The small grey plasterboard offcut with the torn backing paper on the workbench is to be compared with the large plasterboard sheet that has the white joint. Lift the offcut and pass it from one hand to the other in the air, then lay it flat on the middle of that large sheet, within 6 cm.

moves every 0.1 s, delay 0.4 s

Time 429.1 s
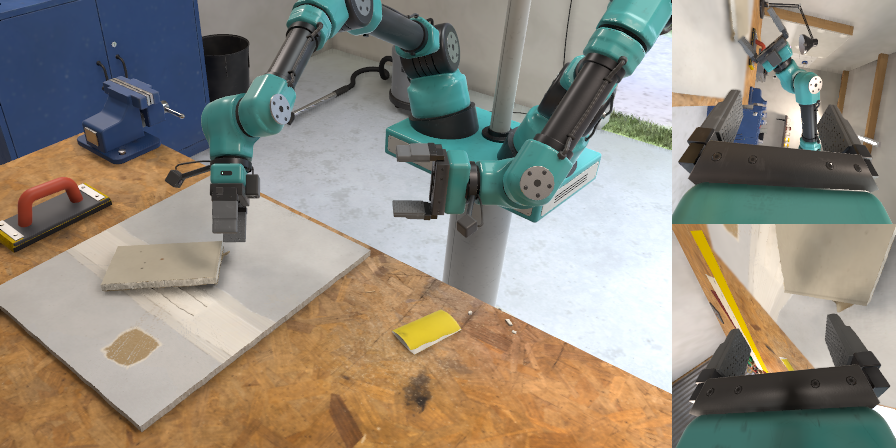C536 R455665468500571430499570571094 L523644478400500501500400500093

R500514495
R499515497
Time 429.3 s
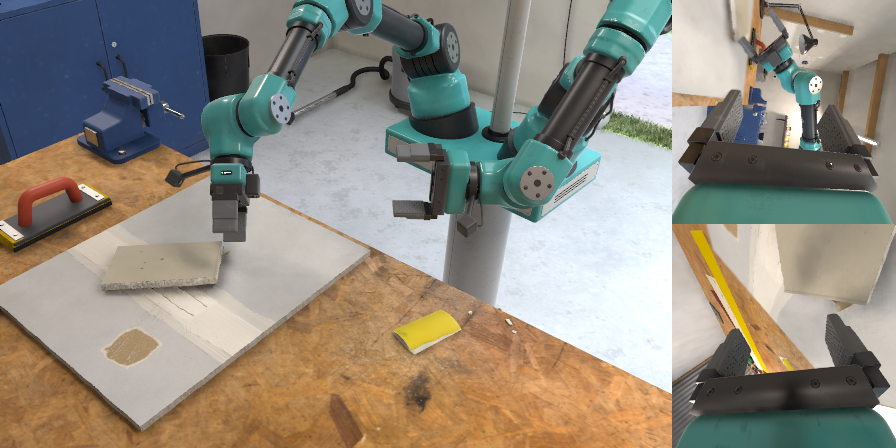C536 R455665468500571430499570571094 L523644478400500501500400500093

R500514499
R500511500
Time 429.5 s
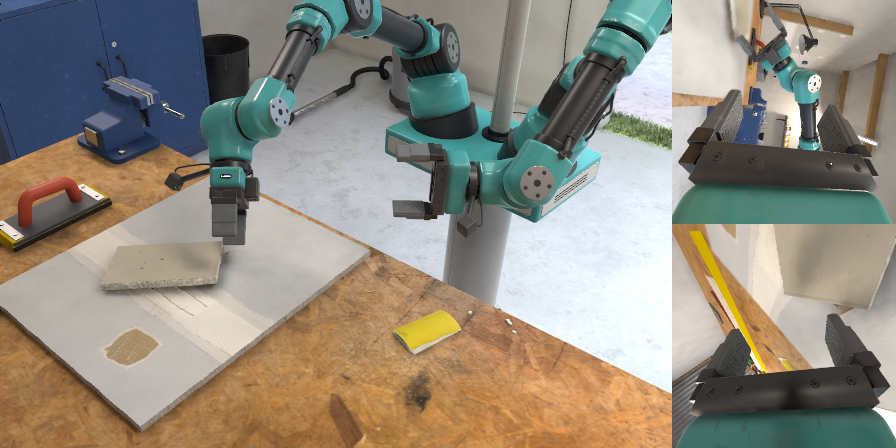C536 R455668467500571430499570571094 L523644478400500501500400500093

R500508500
hold
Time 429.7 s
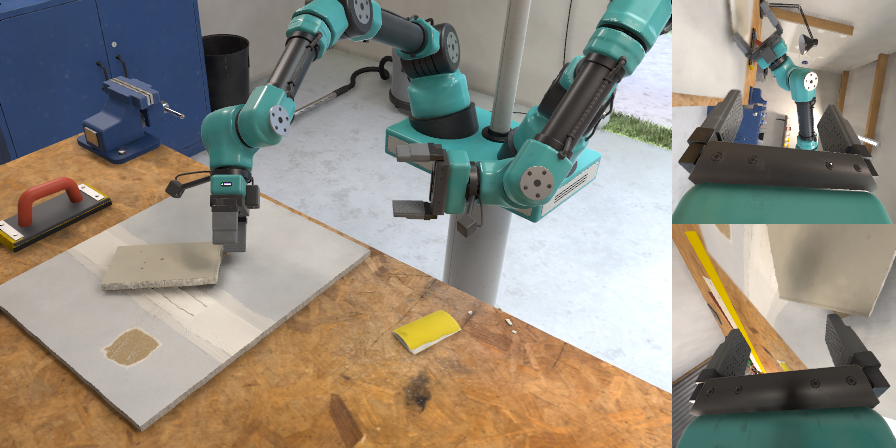C536 R455671466500571430499570571094 L523644478400500501500400500093

R500507499500499499500
hold
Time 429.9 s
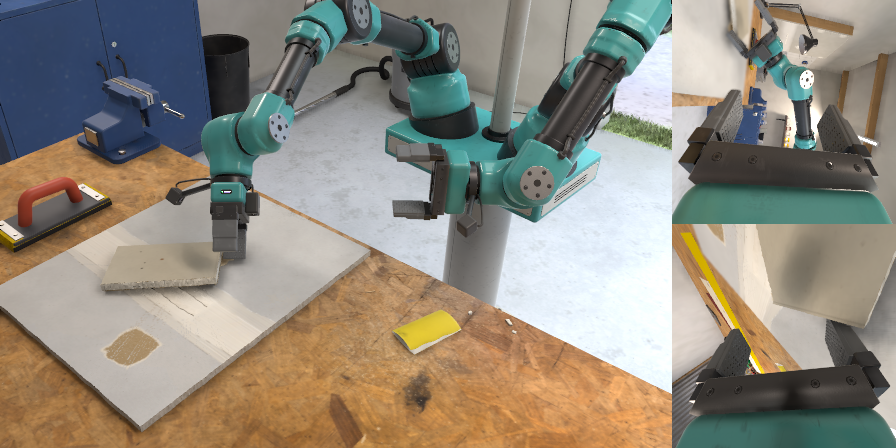C536 R455673466500571430499570571094 L523644478400500501500400500093

hold
R500507499499500500500
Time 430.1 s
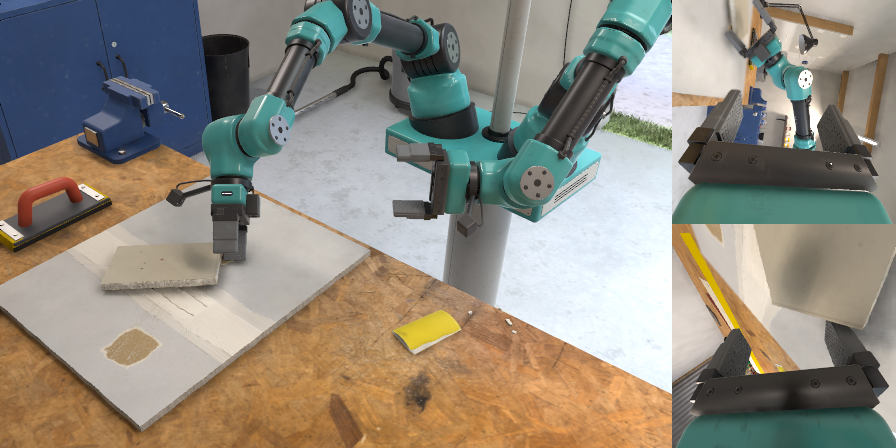C536 R455673466500571430499570571093 L523644478400500501500400500093

hold
hold
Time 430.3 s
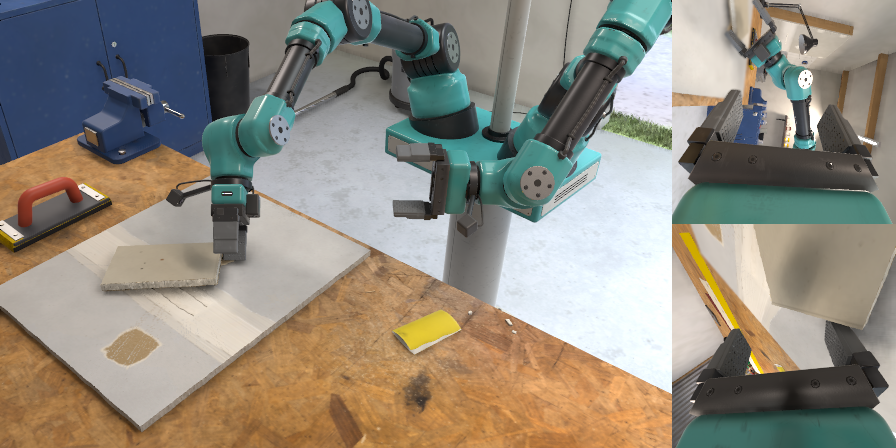C536 R455673466501571430499570571093 L523644478400500501500400500093

R511507500
R527506500
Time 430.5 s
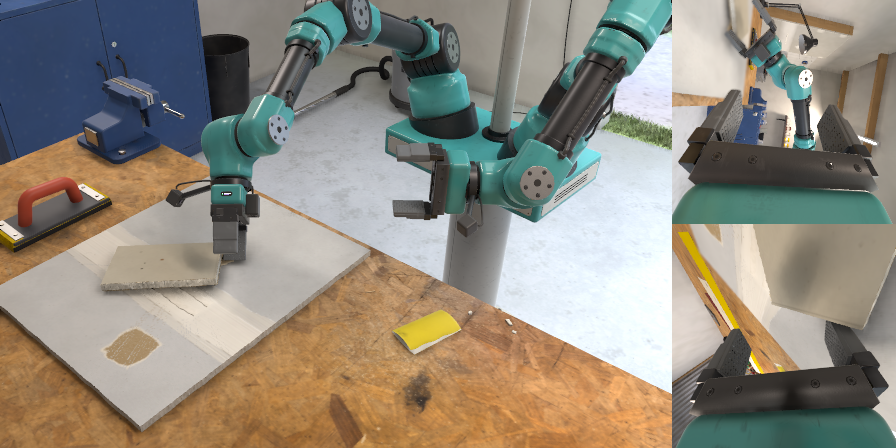C536 R455673466501571430499570571093 L523644478400500501500400500093

R529505499
R515506499
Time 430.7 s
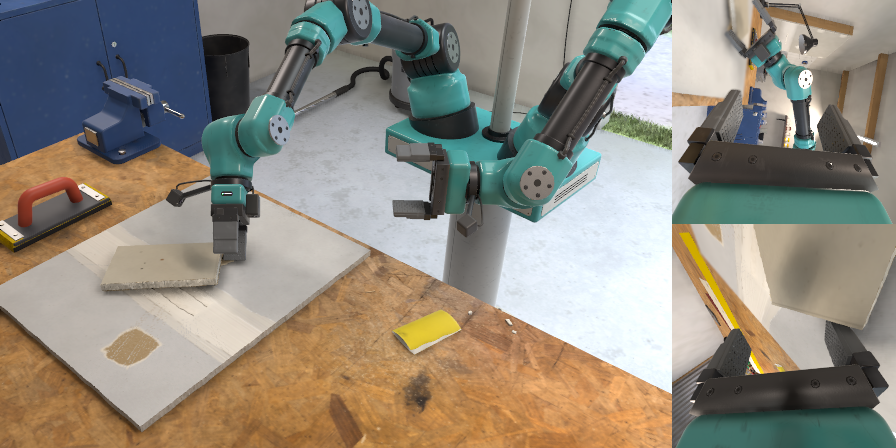C536 R455673466500571430499570571093 L523644478400500501500400500093

hold
hold
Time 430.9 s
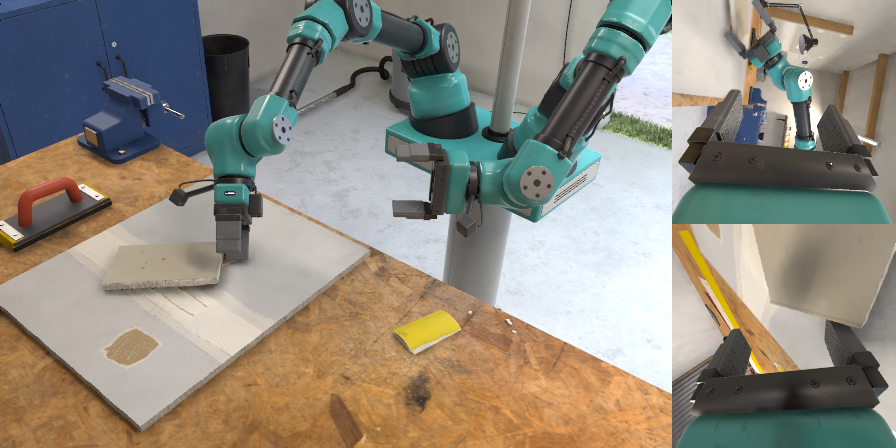C536 R460673466500571430498570571093 L523644478400500501500400500093

hold
R510506499
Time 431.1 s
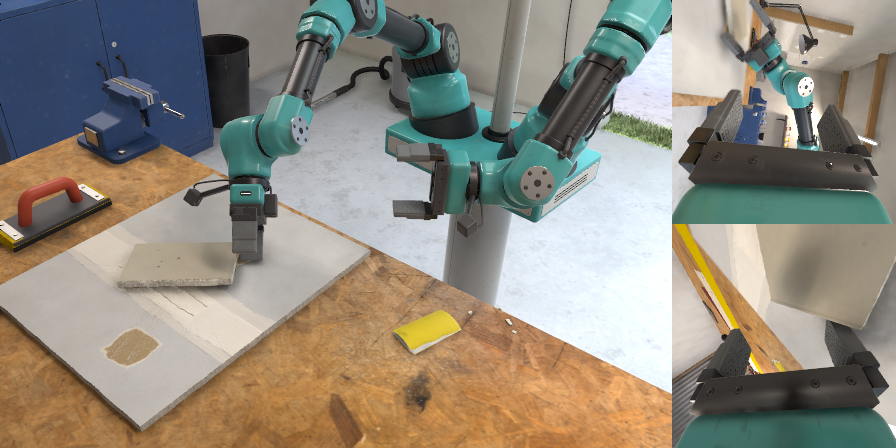C536 R463673466500571429498571571093 L523644478400500501500400500093

R518505499
R522503499
R518498499500500498495 L499501500500500499466
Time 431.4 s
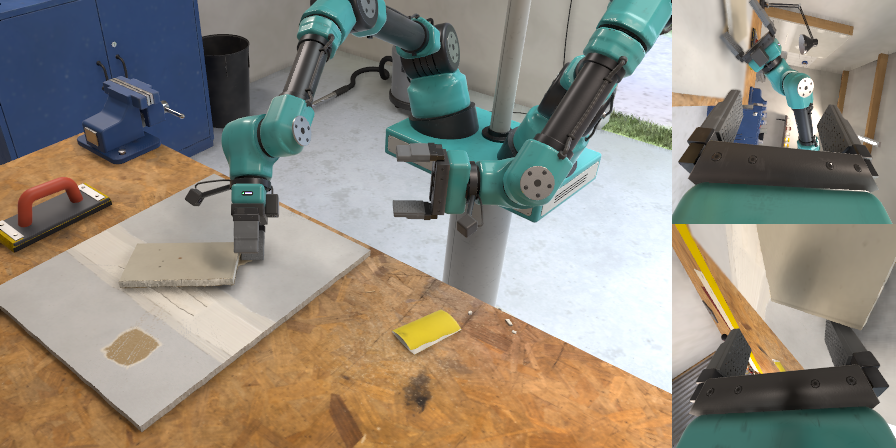C536 R463673466500571429498571571093 L523644478400500501500400500093

R509488499 L493503500500500497500
R496477501498501499495 L484506499500500495500
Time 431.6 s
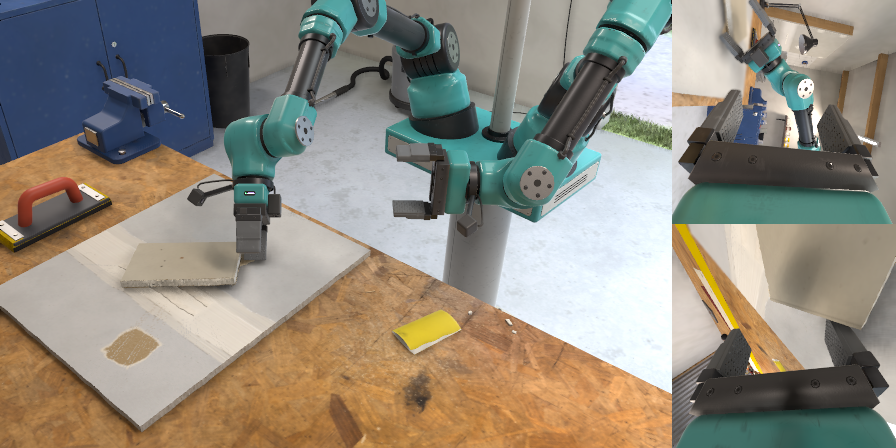C536 R465673466500571429498571571093 L523644478400500501500400500093

R476481503496503500500 L470511499500500492500
R460492505495505500495 L459516499500500489500
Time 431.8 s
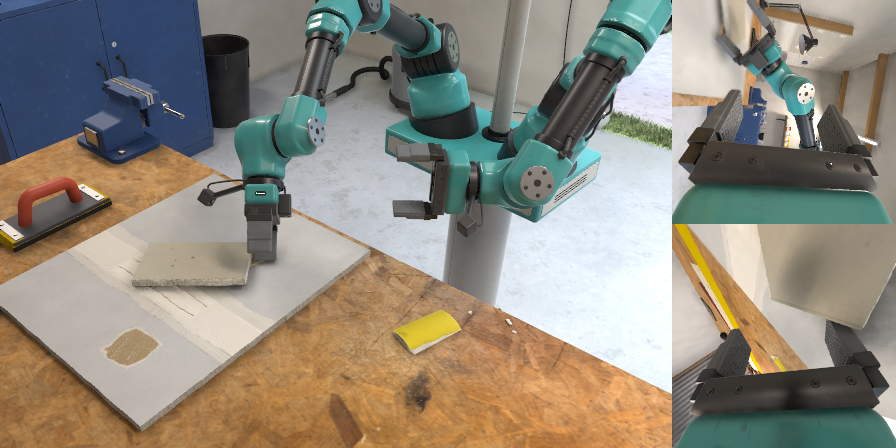C536 R469673466500571430498570571093 L523644478400500501500400500093

R449499506494506500500 L451520499500500486500
R447500507493505501495 L450519499500500485500
